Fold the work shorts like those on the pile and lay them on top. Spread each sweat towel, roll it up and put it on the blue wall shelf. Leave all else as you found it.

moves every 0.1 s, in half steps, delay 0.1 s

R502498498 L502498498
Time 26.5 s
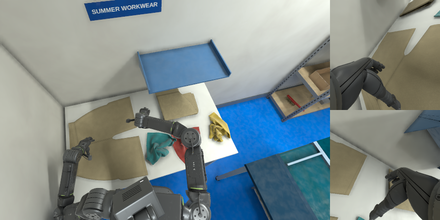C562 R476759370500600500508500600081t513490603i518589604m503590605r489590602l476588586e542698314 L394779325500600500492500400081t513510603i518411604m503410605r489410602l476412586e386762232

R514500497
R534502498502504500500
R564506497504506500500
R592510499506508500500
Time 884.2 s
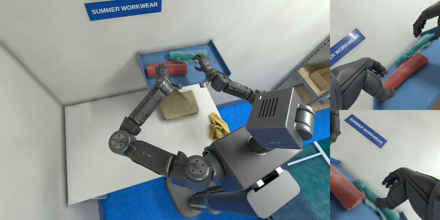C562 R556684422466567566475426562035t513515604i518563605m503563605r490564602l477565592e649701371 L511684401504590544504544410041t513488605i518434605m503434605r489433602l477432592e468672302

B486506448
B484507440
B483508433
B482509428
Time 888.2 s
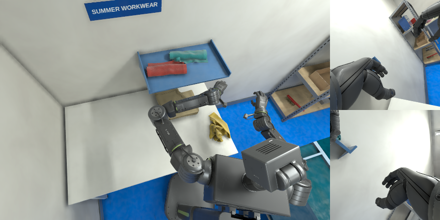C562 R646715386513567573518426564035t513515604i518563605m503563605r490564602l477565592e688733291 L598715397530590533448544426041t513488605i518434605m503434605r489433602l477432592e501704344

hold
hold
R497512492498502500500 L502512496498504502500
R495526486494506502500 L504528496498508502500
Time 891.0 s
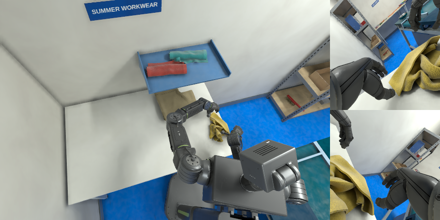C562 R636784356512597519567478571035t513515604i518563605m503563605r490564602l477565592e634763259 L607787396512599499406511468041t513488605i518434605m503434605r489433602l477432592e526723345

R500504496
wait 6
R502498500 L502498498
hold
hold
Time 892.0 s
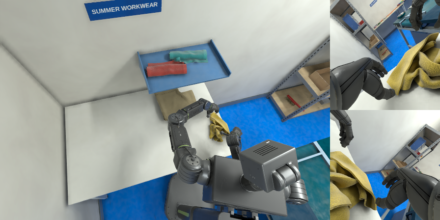C562 R636785356512598518568479571035t513515604i518563605m503563605r490564602l477565592e634763259 L607788396512599499406511468041t513488605i518434605m503434605r489433602l477432592e527723345

hold
L500498498
hold
R500502498 L500502498
R500508498498500502500 L500508498
R500516498496500504500 L500516498500500502500
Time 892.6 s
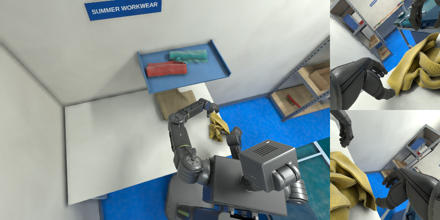C562 R636785356512598517568479571035t513515604i518563605m503563605r490564602l477565592e634763259 L607789396512599498406511468041t513488605i518434605m503434605r489433602l477432592e527723345

R500524498494502506500 L500524500
R500530498492502507500 L500530500
R500532496492504507500 L500534500500500502500
R500534496492504507500 L500536498
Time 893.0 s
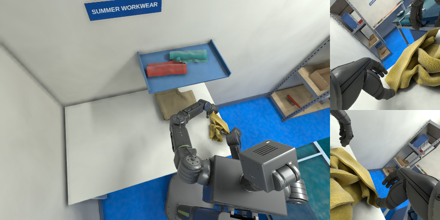C562 R636790356509599513569484571035t513515604i518563605m503563605r490564602l477565592e633763260 L607793396511599498406510468041t513488605i518434605m503434605r489433602l477432592e530726343

R500534498493504509500e511500509 L500538498498500502500
R500530498495502508500e515500511 L500534498
R500524498494502506500e513500509 L500528498500500502500
R500518498 L500518498500500502500
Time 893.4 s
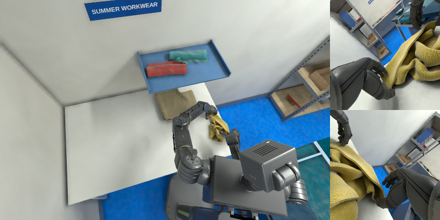C562 R635796356504599510571490570035t513515604i518563605m503563605r490564602l477565592e634763261 L607799396510599497406509468041t513488605i518434605m503434605r489433602l477432592e534728342

hold
hold
hold
Lm500501500
hold
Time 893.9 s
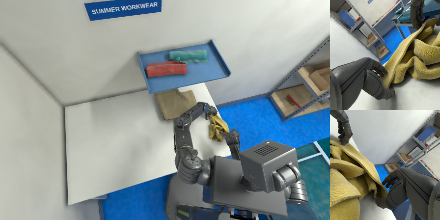C562 R635797355504600509571491570035t513515604i518563605m503563605r490564602l477565592e635763261 L607800397510600498406508468041t513488605i518434605m504434605r489433602l477432592e535729342

Rt500502500i500498500m500498500r500497500l500498500 L500502498t500497500i500503500m500503500r500503500l500503500
Rt500505500i500495500m500496500r500494500l500496500 L504502500500500502500t500495500i500505500m500505500r500505500l500505500
Rm500496500l500496500 L506502500500500504500t500495500r500505500l500505500
Rt500504500i500496500m500496500r500494500l500496500 L506500500498500504500t500495500i500505500m500504500r500505500l500505500
Rt500503500i500496500m500496500r500494500l500496500 L506500500498500504500t500495500i500505500m500504501r500505500l500505500
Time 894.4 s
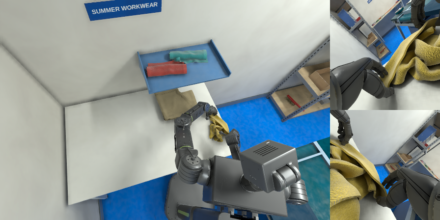C562 R635797355504600509571491570026t513520604i518558605m503559605r490558602l477561592e635763261 L608800397509600498405508468032t513482605i518438605m504438605r489439602l477438592e536728342

Rt500503500i500496500m500496500r500494500l500495500 L504502500498500504500t500495500i500505500m500504501r500505500l500505500
Rt500503500i500496500m500496500r500494500l500495500 L504502498t500495500i500505500m500504500r500505500l500505500
Rt500503500i500496500m500496500r500494500l500495500 L504502498498500506500t500495500i500506500m500505500r500505500l500505500
Rt500504500i500496500m500496500r500494500l500495500 L504502498t500495500i500506500m500505500r500505500l500505500
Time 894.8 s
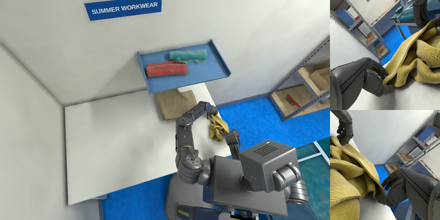C562 R635797355504600509571491570018t513523604i518553605m503554605r490550603l477555592e635763261 L609800397507600497405506468021t513477605i518443606m504443605r489445602l477444592e538728342

R500498498i500495500m500496500r500494500l500494500 L506502500t500495500i500506500r500505500l500505500
Rt500504500i500495500m500496500r500494500l500494500 L504502498498500504500t500495500i500506500m500504501r500505500l500505500
R500500496t500504500i500495500m500496500r500494499l500494500 L504502498498500504500t500495500i500507500m500504501r500505500l500505500
Rt500504500i500495500m500496500r500494499l500494500 L504502498498500504500t500494499i500507499m500504500r500505500l500505500
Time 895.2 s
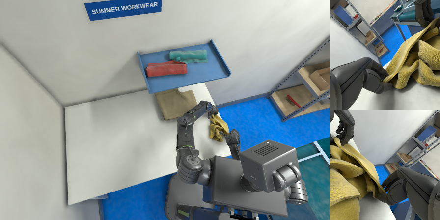C562 R635797355504600509571491570008t513528604i518548605m503549605r490543602l477548592e635763261 L610800397505600496405504468010t513471605i518449606m504448605r489452602l477451592e541727342

Rt499504500i500495500m500496500l500494500 L504504498498500504500t500494500i500508500m500505500r500505500l500505500
Rt499504500i500494499m500495500l500494500 L504504498498500504500t500495500i500507499m500505500r500505500l500505500
Rt500505500i500494499m500495500r500499500 L502502498498500506500t500495500i500507499r500505500l500505500
Rt500506500i500494499m500495500 Lt500493499i499507498m500505500r500505500l501505500
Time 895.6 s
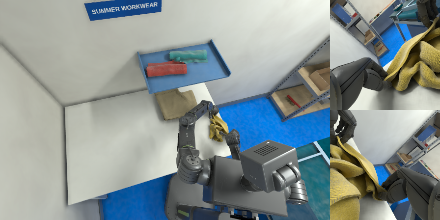C562 R635797355504600509571491570003t513529605i518544606m503545606r490539602l476541592e635763261 L611800398503600495405502468002t513469606i518455606m504453605r489458602l476457592e543727343

Rt500503499i499494498m500493499 L498504496t500496499i499502499m500505500r500504500
Rt500508497i499495498m500496498 Lm500505499
Rt501518494i498490497m501494497 Lt500488497i499507498m500502499
Rt502527489i498486494m501493495 Lt501478493i499511496m500503498
Rt503530487i498485493m501492495 Lt503470488i499515494m500505497
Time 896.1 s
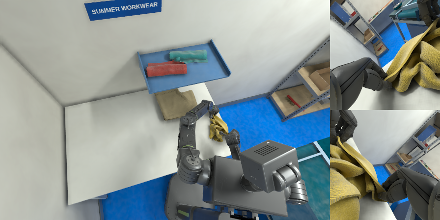C562 R635797355504600509571491570002t513529605i518543606m503543606r489538602l476540592e635763261 L611800398502600495405500468001t513469606i518456606m504456605r489461602l477460592e543726343

Lt503469487i498517493m500506497
hold
hold
hold
R498498498498500502500 L496490494504500494500t502471486
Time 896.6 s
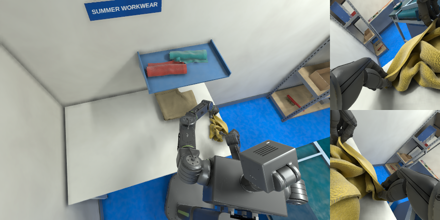C562 R635797355504600509571491570001t513530605i520543606m503545606r489538602l476540592e635763261 L610800398502600495405500468000t514467606i519456606m503456605r489462602l477460592e543726343

R496494498 L494476494505500486500
R494482496502498498500 L489462493507500481500e434498505
R490468495507498491500 L485452493507498479500e432494505
R489458493513496487500 L483450491507498479500e432492503
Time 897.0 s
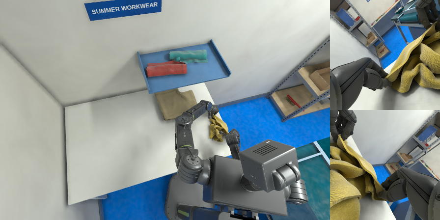C562 R635795355505599509571490570001t513530605i520543606m503545606r489538602l476540592e634763260 L609795397510599499406509468000t514467606i519456606m503456605r489462602l477460592e534726343

R489456493515496487500 L483452489507498479500t502471487
R492454495515496487500e489500487 L483452489507498481500
R492454495513496487500e487500487 L485452491507496481500
R492454497513496487500 L485452491505496482500
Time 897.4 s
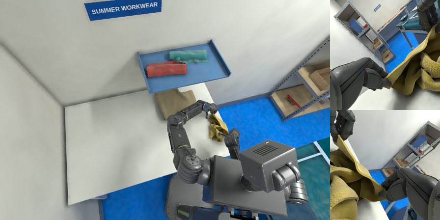C562 R633787355512598518568479570001t514530605i520544606m503545607r489538602l476540592e633763258 L607787396521598503408521467000t514467606i519456606m503456605r489462602l477460592e523725343

R492454497513494487500 L483454491505496482500
R492454497513494487500 L483454491505496482500
R492454495513494489500e491498489 L483454491507496483500
R492454495513494489500e491498489 L483454489507494483500
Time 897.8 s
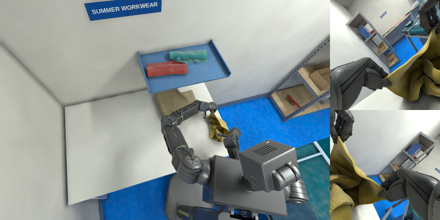C562 R632779355518595525564469571001t514531605i520544606m503545607r489538602l476540592e633763256 L605779395531595506411531466000t514466606i519456606m503456605r489462602l477460592e515724341

R492456497513492489500e495500490 L481454489507494483500
R492456497513492489500e504500494 L479454487507492483500
R492456499515490489500i496484493 L477454488507490483500
R494454498515490489500 L477452488507490483500
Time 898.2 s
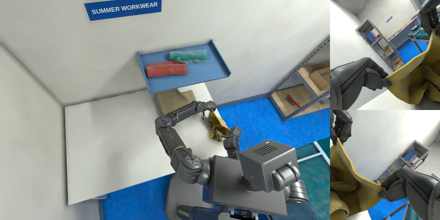C562 R631772355523592533558460571001t514531605i520544606m503545607r489538602l476540592e633763254 L601772394539591512416541463000t513466606i519456606m503456605r489462602l477460592e507723339

R494454500515488489500 L477454488507488485500
R494454500513488489500 L477454488507488485500
R494454502513488489500 L479454485509488485500
R494454502513486491500 L479454485509488485500
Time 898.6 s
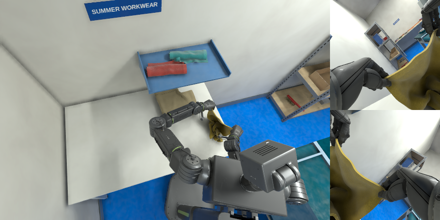C562 R629764355526587542550451571001t513531605i519544606m503545607r489538602l476540592e635763254 L597764393545587519423549460000t513466606i519456606m503456605r489462602l477460592e499721336

R496454504513486491500 L481454485509488485500
R498454504514486493500 L483452485509486487500
R502454506514486493500 L485452487509486487500
R504454506514486493500e533500512 L485454489509486487500
